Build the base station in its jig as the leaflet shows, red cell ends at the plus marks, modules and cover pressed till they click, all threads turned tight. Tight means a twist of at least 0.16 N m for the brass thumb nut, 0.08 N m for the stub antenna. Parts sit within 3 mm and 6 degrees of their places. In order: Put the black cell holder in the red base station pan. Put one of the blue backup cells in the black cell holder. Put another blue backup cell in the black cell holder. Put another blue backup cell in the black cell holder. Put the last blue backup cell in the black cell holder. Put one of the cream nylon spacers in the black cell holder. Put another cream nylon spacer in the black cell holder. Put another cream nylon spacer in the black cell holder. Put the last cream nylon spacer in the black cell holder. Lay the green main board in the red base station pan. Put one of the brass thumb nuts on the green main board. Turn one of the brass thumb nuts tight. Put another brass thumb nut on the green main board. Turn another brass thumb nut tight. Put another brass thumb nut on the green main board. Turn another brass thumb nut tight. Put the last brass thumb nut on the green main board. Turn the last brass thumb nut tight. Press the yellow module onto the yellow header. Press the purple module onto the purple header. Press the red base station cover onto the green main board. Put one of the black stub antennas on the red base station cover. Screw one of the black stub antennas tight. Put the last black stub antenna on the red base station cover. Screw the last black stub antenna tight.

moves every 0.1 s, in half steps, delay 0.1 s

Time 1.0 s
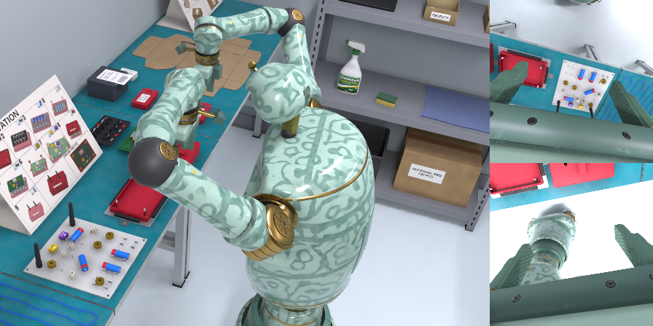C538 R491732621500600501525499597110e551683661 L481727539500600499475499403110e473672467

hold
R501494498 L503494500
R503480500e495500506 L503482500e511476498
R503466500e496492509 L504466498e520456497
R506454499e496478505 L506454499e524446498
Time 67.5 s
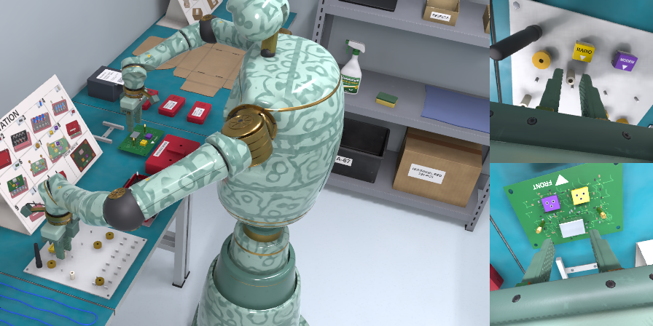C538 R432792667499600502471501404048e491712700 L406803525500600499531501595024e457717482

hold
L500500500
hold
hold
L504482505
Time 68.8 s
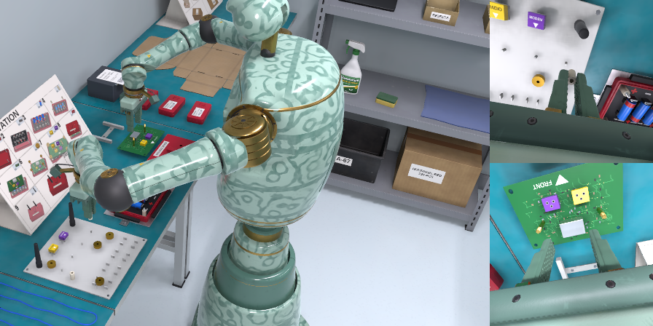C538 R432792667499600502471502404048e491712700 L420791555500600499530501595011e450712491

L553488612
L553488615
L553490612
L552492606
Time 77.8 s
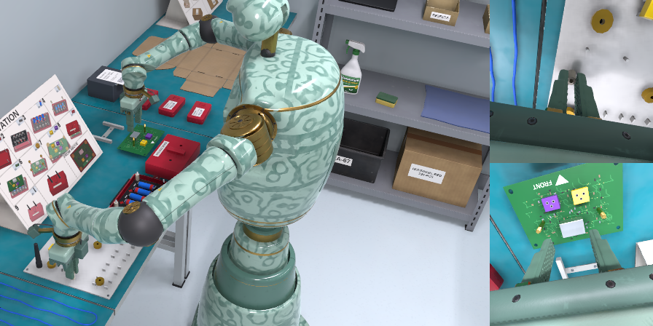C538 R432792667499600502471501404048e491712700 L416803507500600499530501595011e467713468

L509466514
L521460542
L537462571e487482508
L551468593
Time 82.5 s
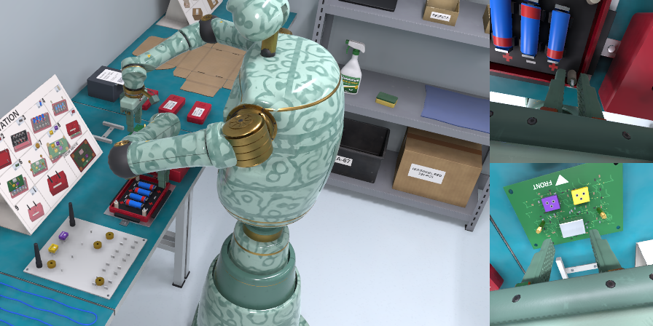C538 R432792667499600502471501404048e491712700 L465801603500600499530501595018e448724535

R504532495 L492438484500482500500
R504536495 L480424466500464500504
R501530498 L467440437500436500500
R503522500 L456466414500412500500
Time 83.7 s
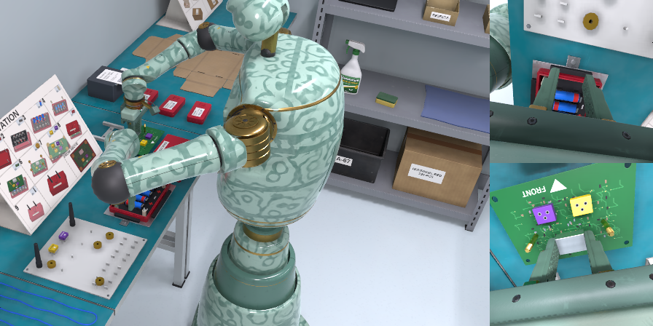C538 R433802666500600502471502404035e490717697 L439790556500600500401500515033e451709488

L474530447499446502500
L485528472499470502500
L494518488500488500500
L500508497500498500500
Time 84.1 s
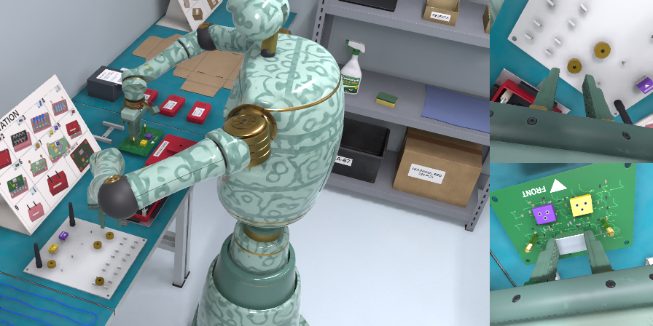C538 R433802666500600502471502404035e490717697 L433797546500600499402500479033e454711483

hold
L502502501
hold
hold
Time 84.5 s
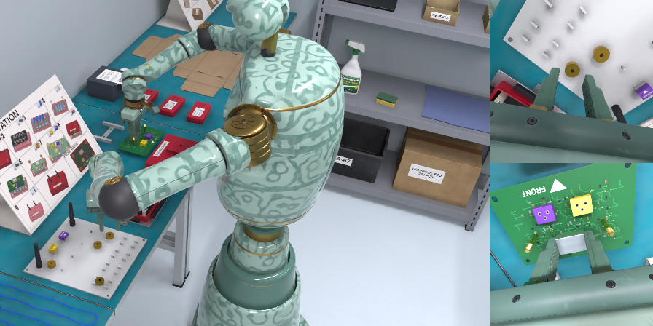C538 R433802666500600502471502404035e490717697 L433798546500600499402500479033e454711483

R501482498 L500498500
R502462494
R506448467
R511444434
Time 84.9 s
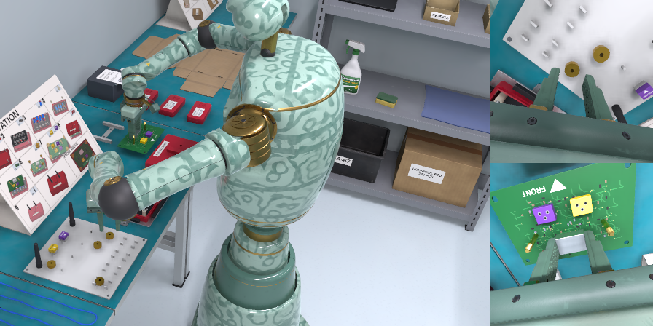C538 R433797665500600502471502404035e490714698 L433797546500600499402500480033e454711484

R515454405
R519470388
R521484382
R523490376498500499500
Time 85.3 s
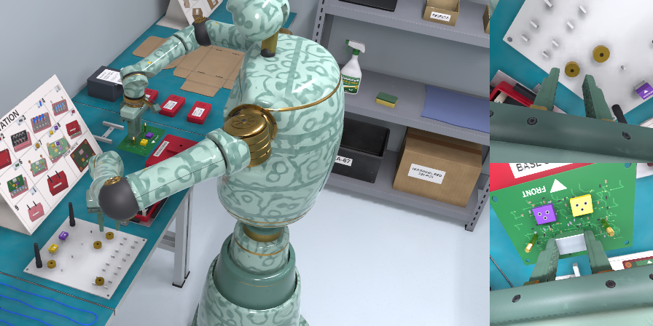C538 R436788643500600503471502404035e482713691 L433798546500600499402500480033e454711484

R522494378
R520496379
R520498384
R518500392
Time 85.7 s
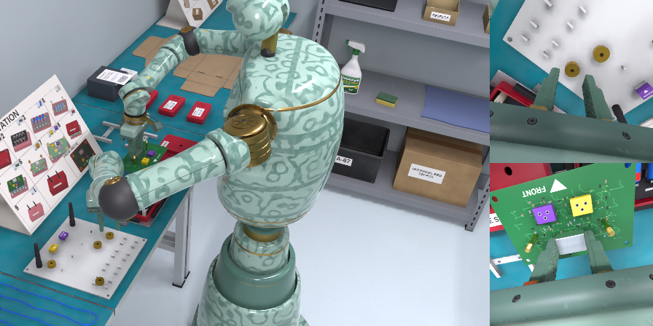C538 R441787616500600503471502404035e473716675 L433798546500600499402500480033e454711484

R518504397498500499500
R515508410
R512514435
R508518459
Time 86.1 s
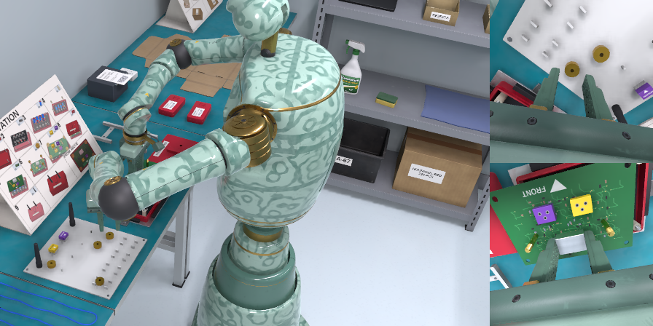C538 R444789595500600502471502404035e469719659 L433798546500600499402500480033e454711484

R504514481
R502506497
hold
R502500501
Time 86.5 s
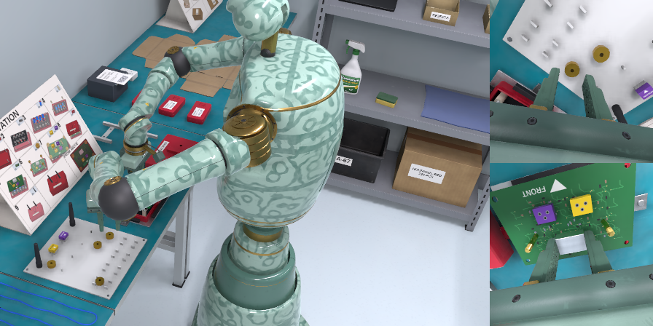C538 R445792592500600502471502404035e469721657 L433798546500600499402500480033e454711484

hold
R500498500
R497498500
R488502503
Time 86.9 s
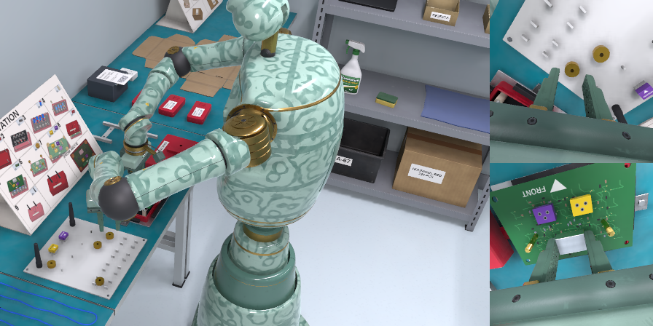C538 R445792592500600502471502404035e469721657 L433798546500600499402500480033e454711484

R481504506502500501500
R488506503
R496508502
R500510500
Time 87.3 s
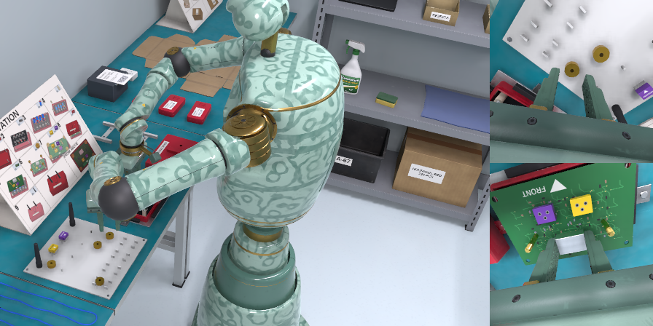C538 R442794592500600503471503404035e469721656 L433798546500600499402500480033e454711484

R500510500
R503512500
R503512500
R500506500
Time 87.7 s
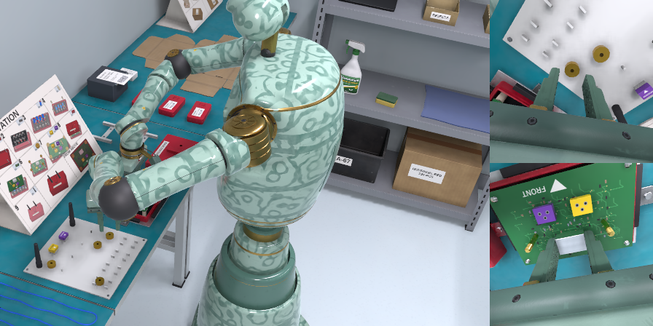C538 R442796592499600503471503404035e469723655 L433798546500600499402500480033e454711484

R500500500
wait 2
R502500501500498500511
hold
R500500500500500500500
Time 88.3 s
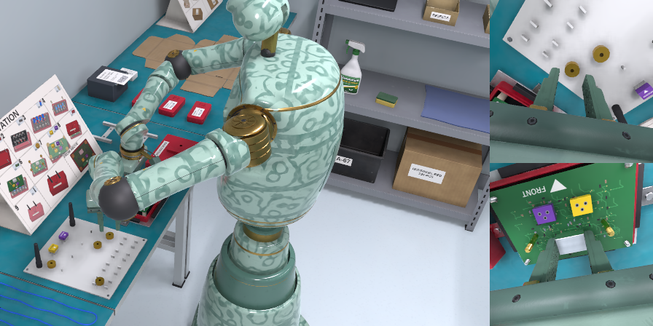C538 R442797592499600503472502404040e469723655 L433798546500600499402500480033e454711484

hold
R502490501 L500508500500494500500
R502472504500496500500 L500524500500484500500
R503456517500476500500 L500532500500484500500
